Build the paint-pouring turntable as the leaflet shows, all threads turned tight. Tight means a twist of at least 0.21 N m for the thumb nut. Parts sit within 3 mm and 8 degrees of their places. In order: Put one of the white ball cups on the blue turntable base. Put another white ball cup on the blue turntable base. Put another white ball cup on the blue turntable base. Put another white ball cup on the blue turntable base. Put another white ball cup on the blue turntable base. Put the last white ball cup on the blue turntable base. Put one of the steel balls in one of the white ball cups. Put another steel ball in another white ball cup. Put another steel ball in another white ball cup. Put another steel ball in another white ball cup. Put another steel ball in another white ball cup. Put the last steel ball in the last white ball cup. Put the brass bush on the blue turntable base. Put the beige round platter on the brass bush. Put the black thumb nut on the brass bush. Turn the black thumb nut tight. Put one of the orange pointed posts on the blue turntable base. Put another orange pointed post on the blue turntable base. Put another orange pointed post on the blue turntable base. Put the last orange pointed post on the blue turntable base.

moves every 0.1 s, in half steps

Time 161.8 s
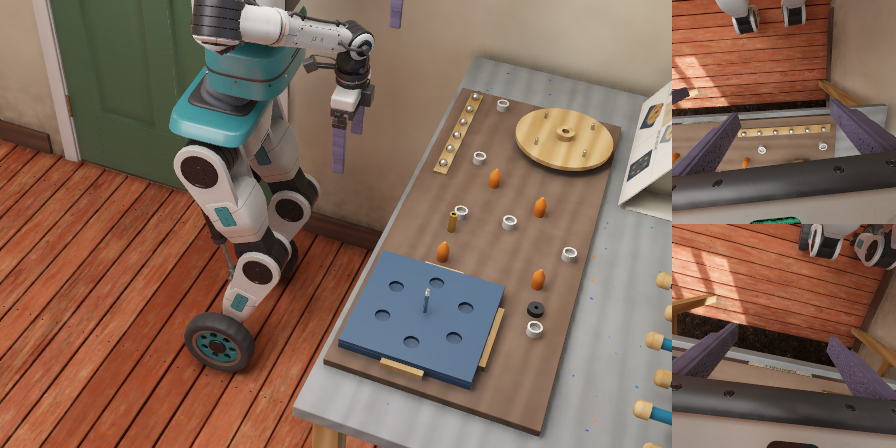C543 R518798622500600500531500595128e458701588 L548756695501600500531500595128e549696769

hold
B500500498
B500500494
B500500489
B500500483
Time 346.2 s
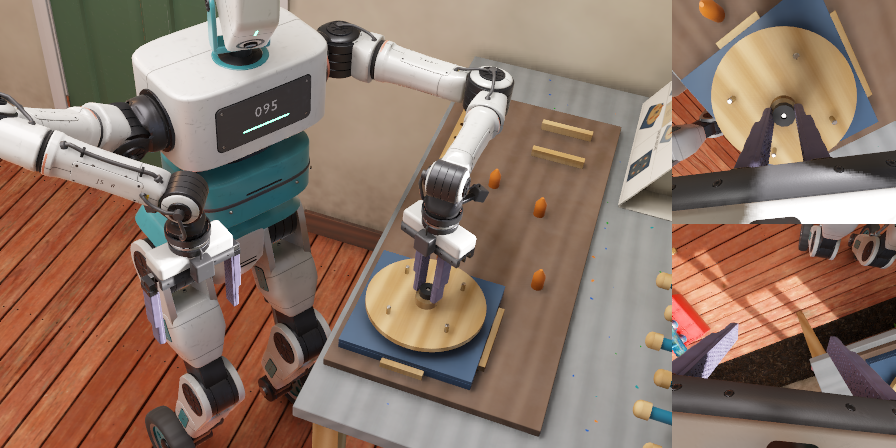C543 R452787496500600500580500560128e380699508 L552806530499600500561501421030e581744599

L500500500498606499500
L500500500500606500500
L500500500500606500500
L500500500497608500500
L500500500499608502500
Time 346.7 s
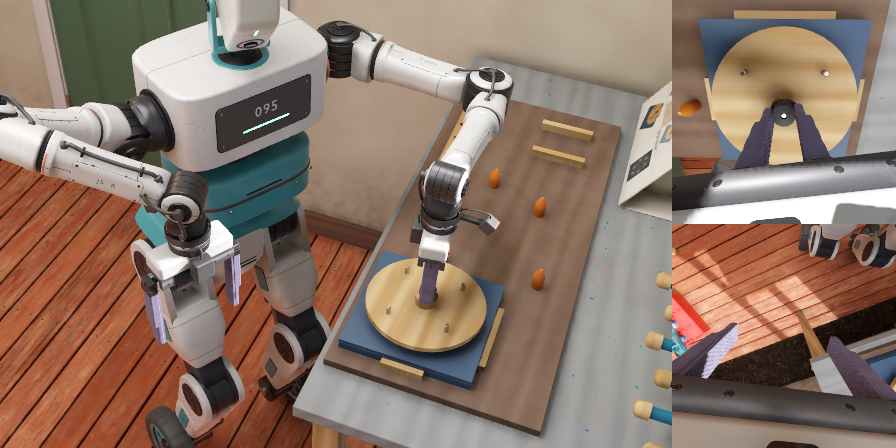C543 R452787496500600500580500560128e380699508 L552806530500600501466501406030e580744599

L500500500499608502500
L500500500499608502500
L500500500499606502500
L500500500499606502500
L500500500499608502500
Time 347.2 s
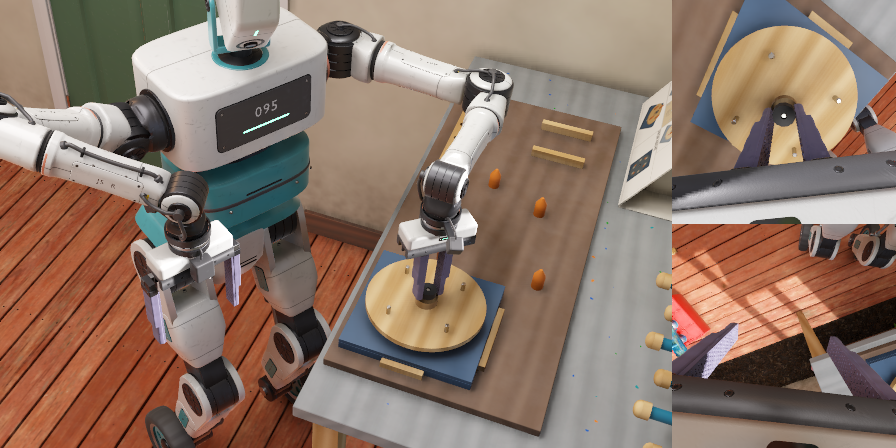C543 R452787496500600500580500560128e380699508 L552806530501600501402501478030e580744599

L500500500499608502500
L500500500499608502500e503494505
L498500499499608502500
L498500499500606503500
L498500499500606503500
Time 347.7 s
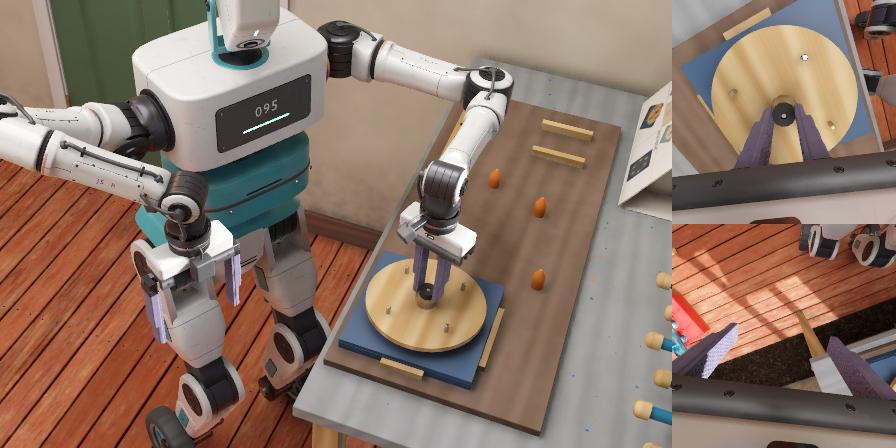C543 R452787496500600500580500560128e380699508 L553806530501600500430501571030e580744599

L498500499500608503500
L498500499500608503500
L498500499499608502500
L498500499500608500500
L500500500500606500500
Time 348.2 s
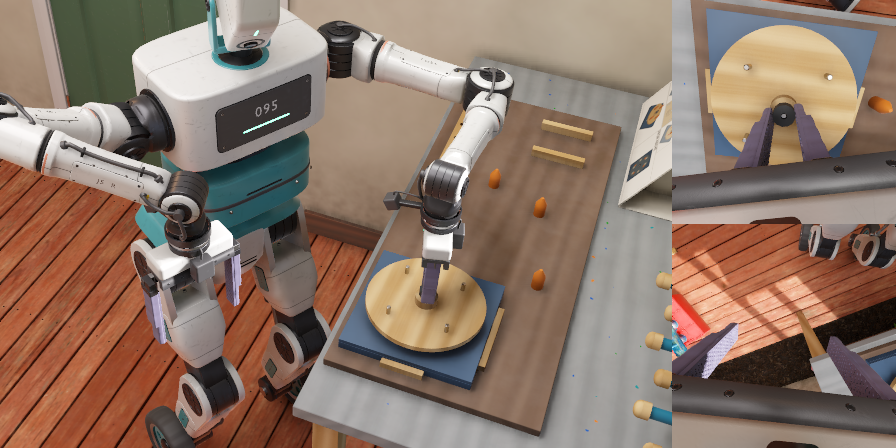C543 R452787496500600500580500560128e380699508 L553806530501600500523500597030e581744599

L500500500499606502500
L500500500500608500500
L500500500500608500500
L500500500500608500500
L500500500500608500500e501490498
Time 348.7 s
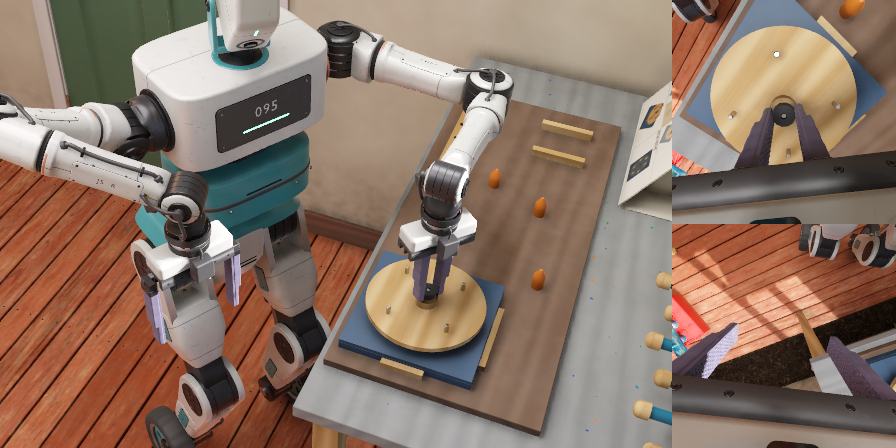C543 R452787496500600500580500560128e380699508 L553806530500600500595500532030e581745599

L500500500499600502512
L500500500499562502500
L500500500500522500500
hold
hold
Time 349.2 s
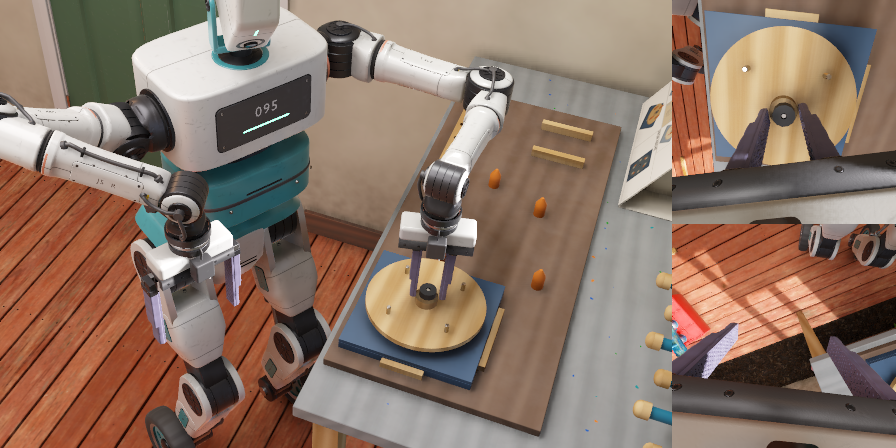C543 R452788496500600500580500560128e380699508 L553806530500600500599500485042e581743599

hold
L500500500500454500500
L500500500500410500500
L499500502500394500500
L500500500500394500500
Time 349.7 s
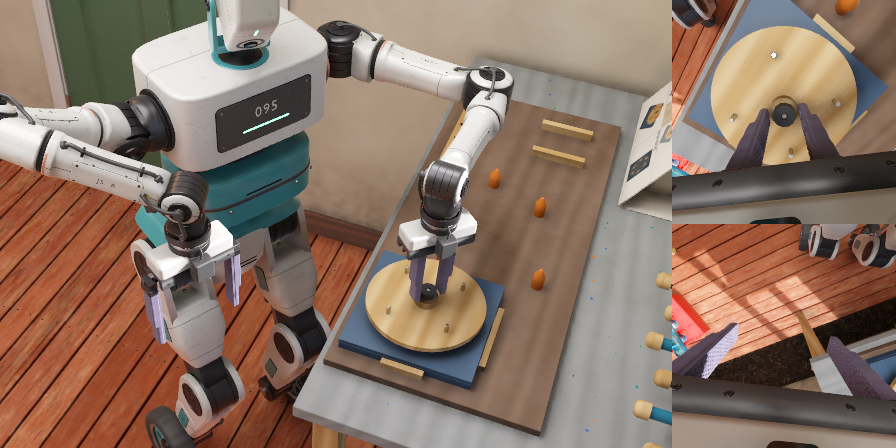C543 R452788496500600500580500560128e380699508 L552806530500600500593500537042e581744599

L500500500500392500500
L500500500500392500500
L500500500502394501500
L500500500502394501500
L500500500500392500500
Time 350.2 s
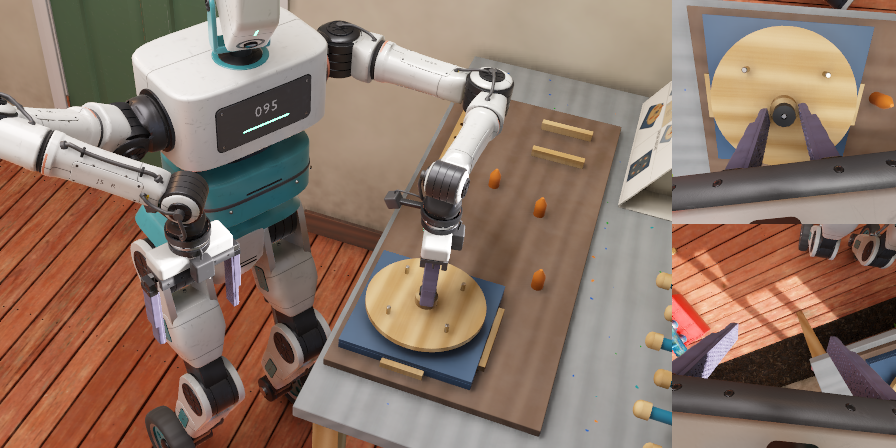C543 R452787496500600500580500560128e380699508 L552806530500600500518500598042e581744599

L500500500500392500500
L500500500500392500500
L500500500500392500500
L500500500501394498500e502492501
L500500500501394498500
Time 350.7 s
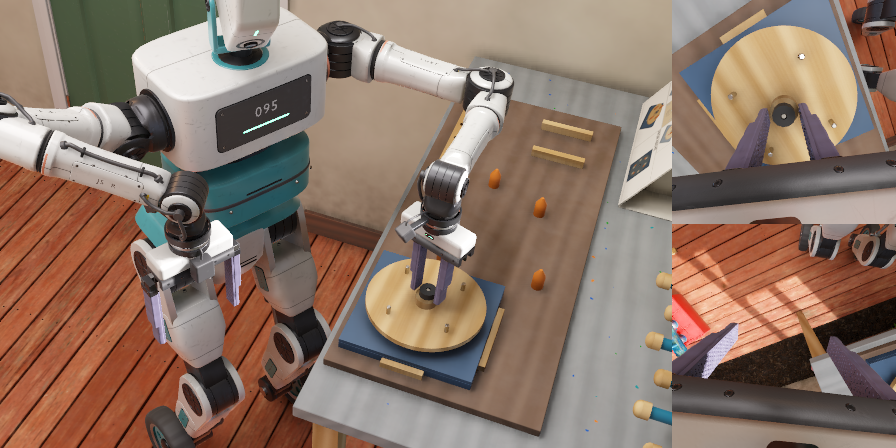C543 R452788496500600500580500560128e380699508 L553806530501600500420500560042e581744599

L500500500500392500500
L500500500500392500500
L500500500500394500500
L500500500500394500500
L500500500500392500500
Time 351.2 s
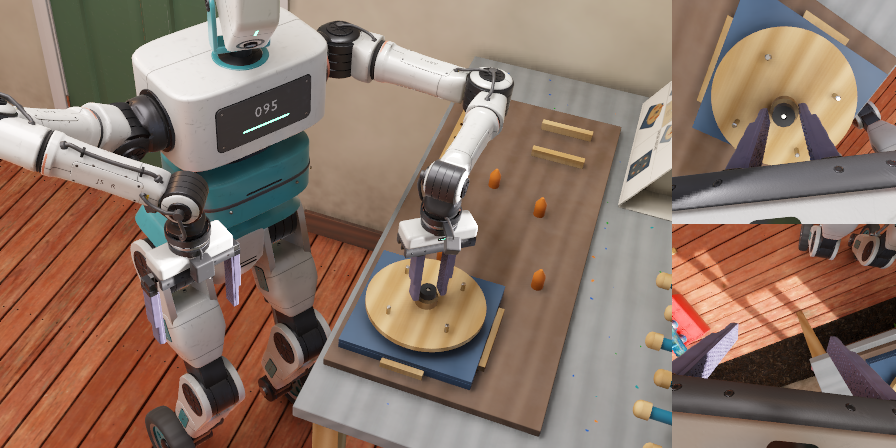C543 R452787496500600500580500560128e380699508 L552806530500600500407500464042e581744599

L500500500500392500500
L500500500500392500500
L500500500502394501500
L500500500502394501500
L500500500501392498500
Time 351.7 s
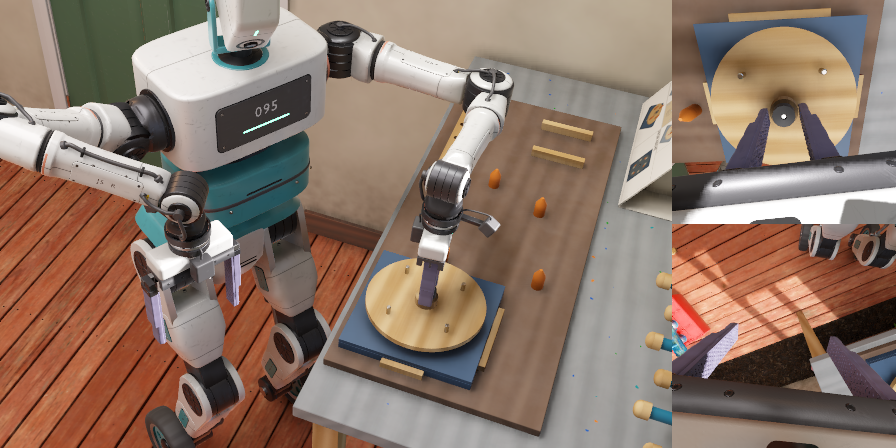C543 R452787496500600500580500560128e380699508 L553806530499600500471500404042e581745599

L500500500501392498500
L500500500500394500500e502492501
L500500500500394500500
L500500500500400500500
L500500500502436501500
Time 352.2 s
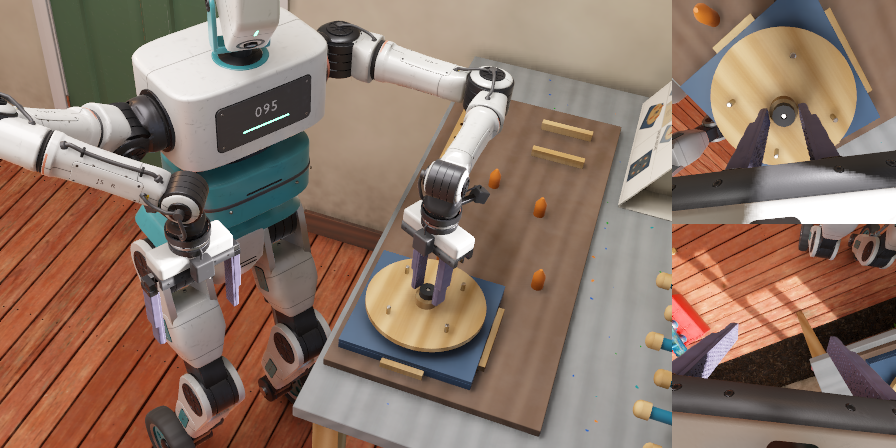C543 R452787496500600500580500560128e380699508 L552806530500600499564500423042e581744600

L500500500
hold
L500500500500500500478
L500500500
hold
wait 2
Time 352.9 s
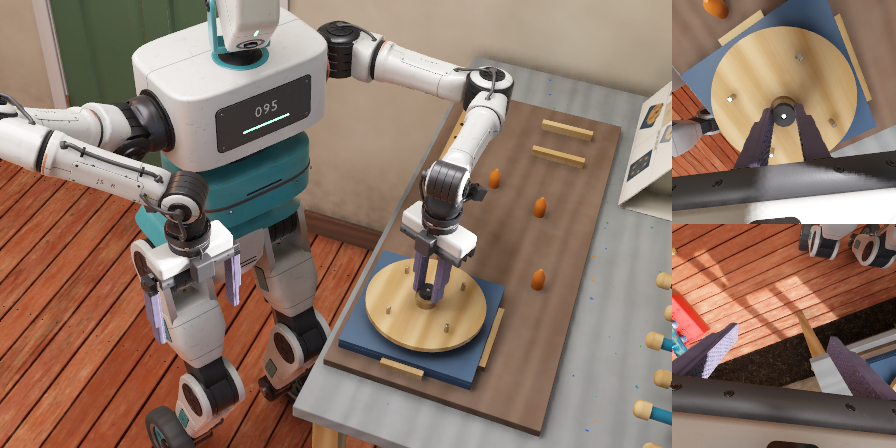C543 R452787496500600500580500560128e380699508 L552806530499600500572500430031e581744600

hold
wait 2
L500500500500546500500
L500500500498590499500
L500500500498606499500
L500500500498608499500
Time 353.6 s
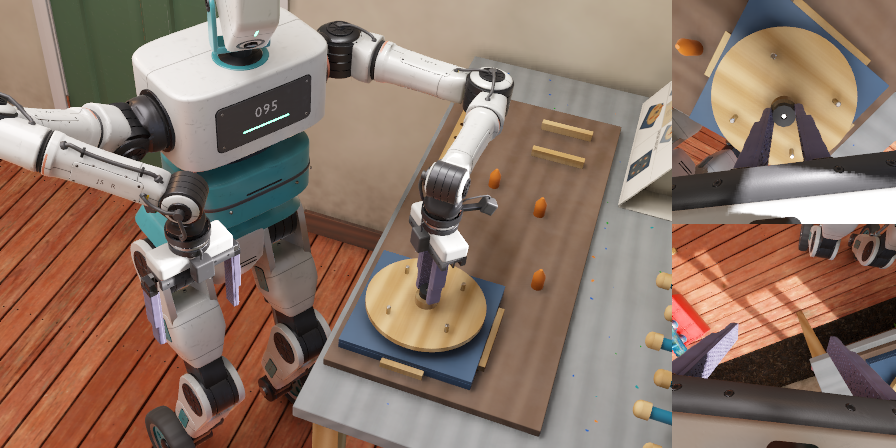C543 R452788496500600500580500560128e380699508 L552806530500600501526501404031e581744599

L500500500497608500500
L500500500497608500500
L500500500499608502500
L500500500499606502500
L500500500499606502500
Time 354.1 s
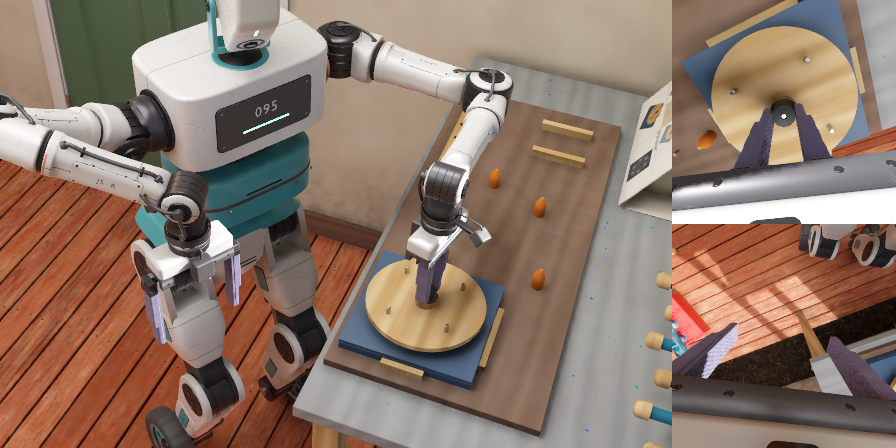C543 R452787496500600500580500560128e380699508 L552806530500600501440501420031e580744599

L500500500499608502500
L500500500499608502500
L500500500499608502500
L500500500497608503500e502494501
L500500500499606504500
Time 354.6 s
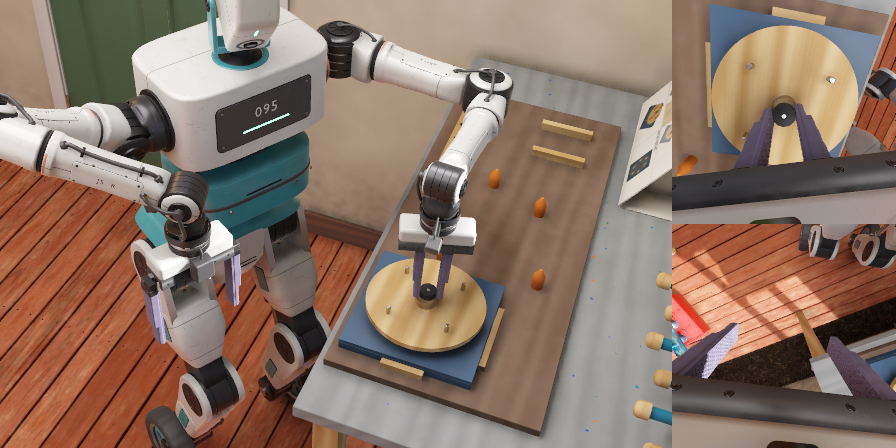C543 R452787496500600500580500560128e380699508 L553807530501600500402501519031e580744599

L500500500500606503500
L500500500500608503500
L500500500500608503500
L500500500500608500500
L500500500500608500500
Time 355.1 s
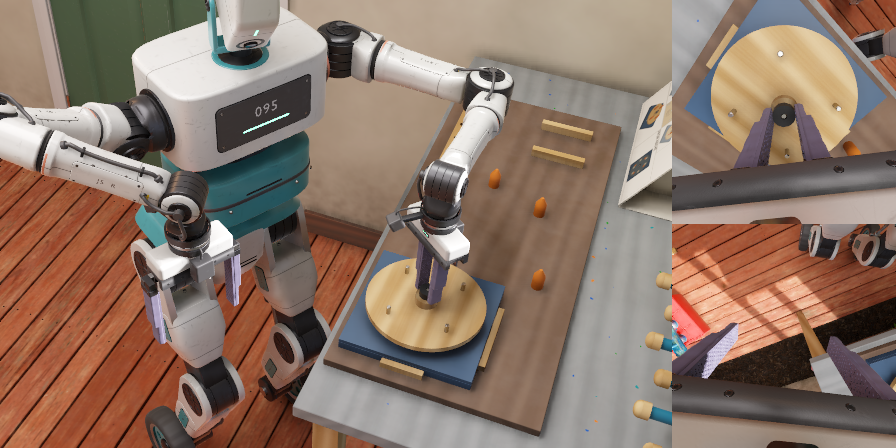C543 R452788496500600500580500560128e380699508 L553807530501600500464501593031e581744599

L500500500500606500500
L500500500500606500500
L500500500500608500500
L500500500500608500500
L500500500500608500500
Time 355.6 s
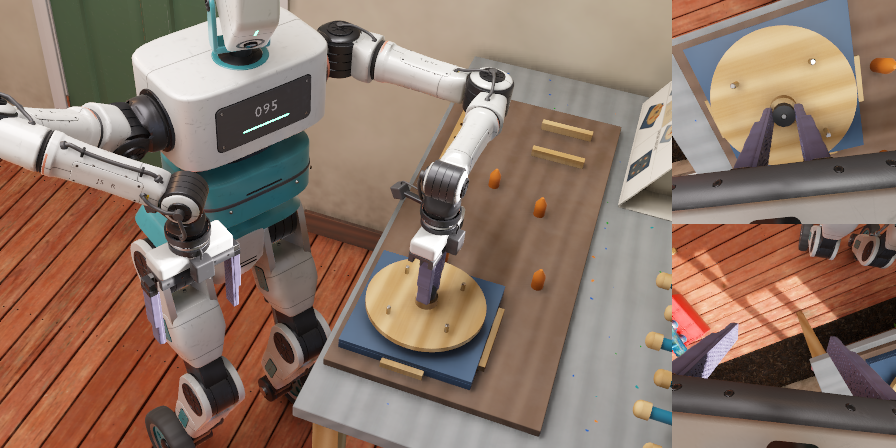C543 R452788496500600500580500560128e380699508 L553807530500600500551500586031e581744599

L500500500500608500500
L500500500499608502500
L500500500499608502500e502492501
L500500500500600500511
L500500500499562502500
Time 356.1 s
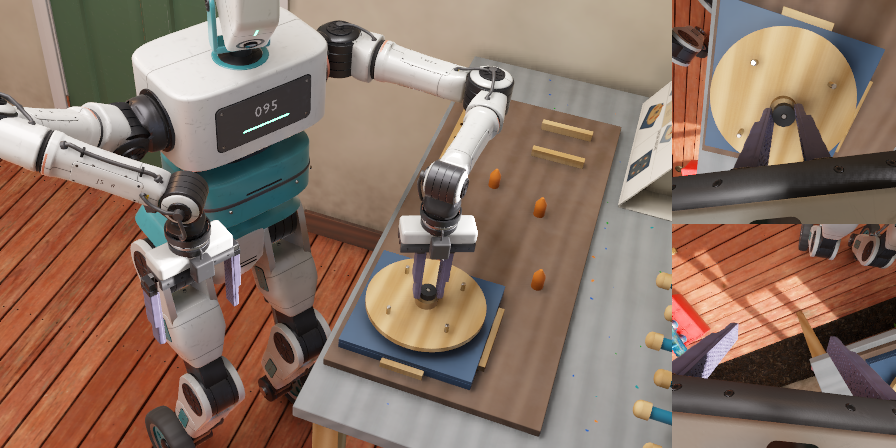C543 R452787496500600500580500560128e380699508 L553807530500600500600500503031e581744599

hold
hold
L500500500502500501500
hold
L498500499500500500500
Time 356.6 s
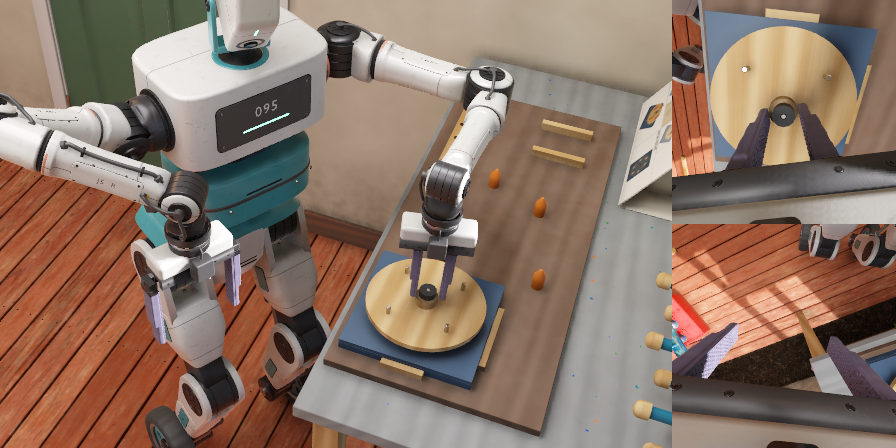C543 R452787496500600500580500560128e380699508 L553807530500600500599500485042e581744600

hold
hold
hold
L500500500500456500500
L500500500500410500500
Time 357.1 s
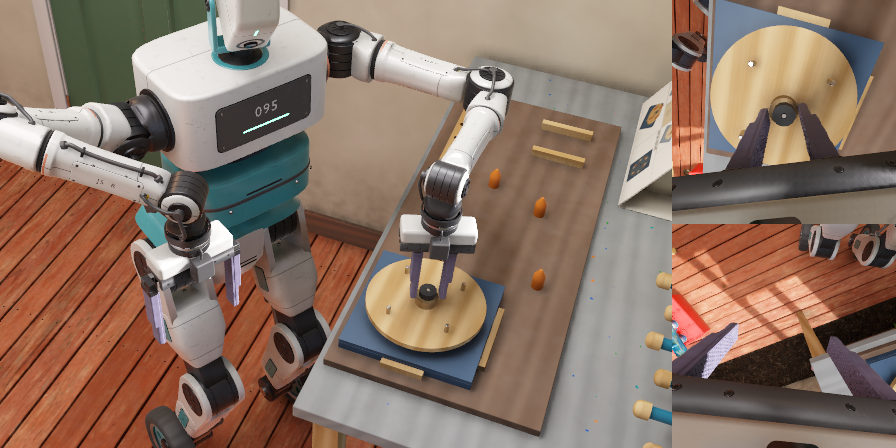C543 R452787496500600500580500560128e380699508 L552807529500600500600500507042e581744600

L500500500500394500500
L500500500501394498500
L502500501503392500500
L500500500500392500500
L500500500500392500500
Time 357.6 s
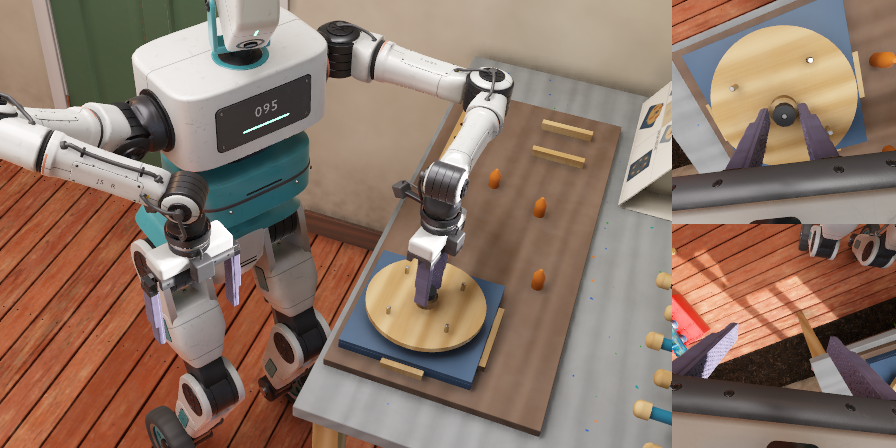C543 R452788496500600500580500560128e380699508 L552807529500600500555500583042e581744599

L500500500500392500500
L500500500500394500500
L500500500500394500500
L500500500500392500500
L500500500500392500500e502492501
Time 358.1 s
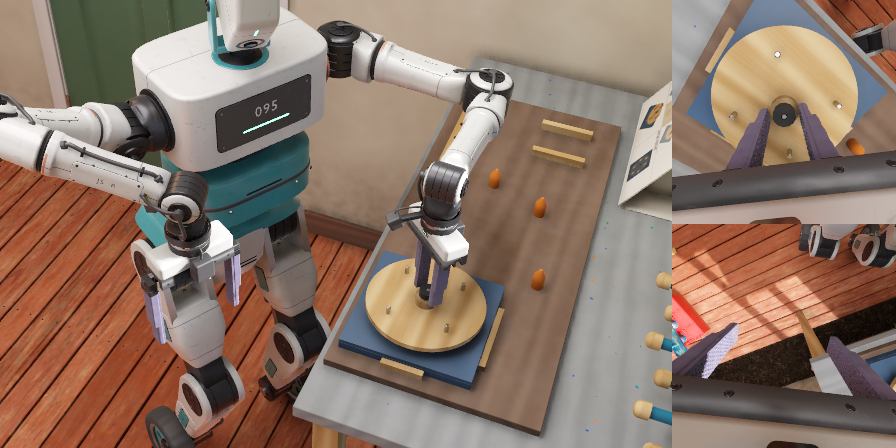C543 R452787496500600500580500560128e380699508 L553807530500600500459500591042e580745599

L500500500500394500500
L500500500500394500500
L500500500500392500500
L500500500500392500500
L500500500502392501500
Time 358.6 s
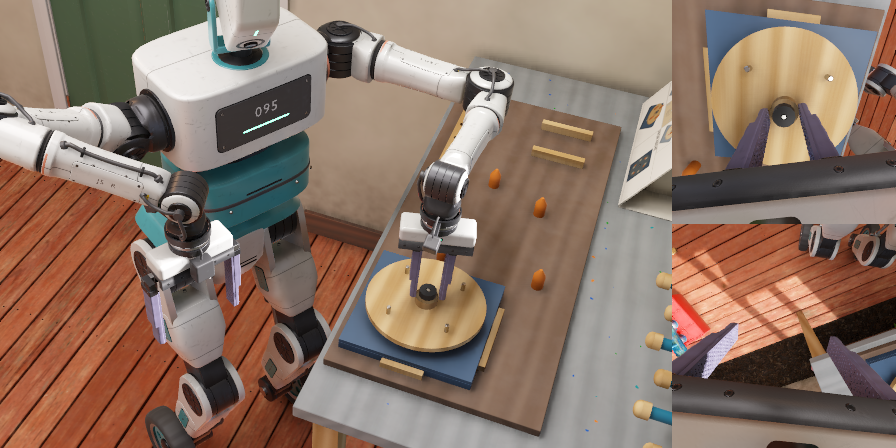C543 R452787496500600500580500560128e380699508 L552807529500600500401500514042e581744599

L500500500502392501500
L500500500501394498500
L499500502501394498500
L499500502500394500500
L500500500500392500500
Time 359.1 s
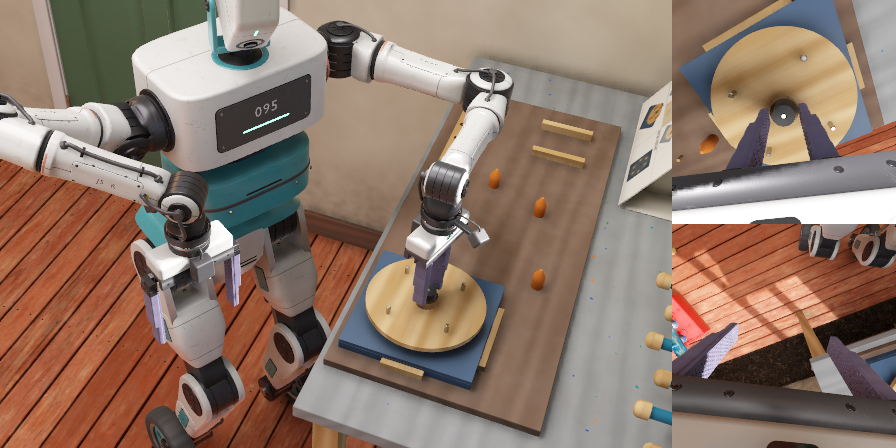C543 R452787496500600500580500560128e380699508 L552807530500600500443500418042e581745599

L501500498500392500500
L500500500501392498500
L500500500501394498500
L500500500500394500500
L500500500500392500500e502492501
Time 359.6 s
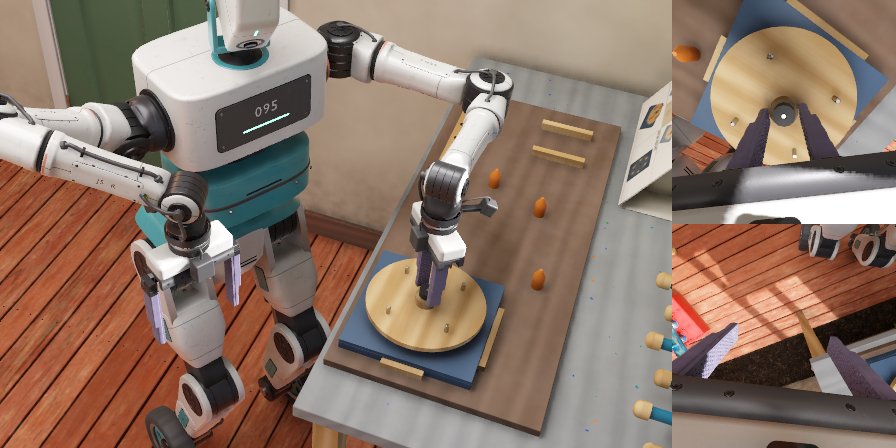C543 R452787496500600500580500560128e380699508 L552807530500600500530500405042e581745599

L500500500500400500500
L500500500500438500500
L500500500502478501500
hold
L500500500500500500478
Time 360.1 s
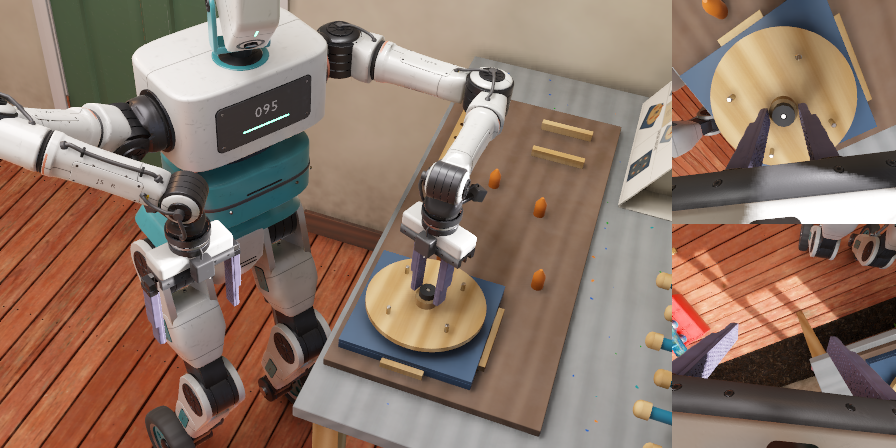C543 R452787496500600500580500560128e380699508 L552807530500600500571500430042e581744599

hold
hold
hold
hold
hold
L500500500500542500500
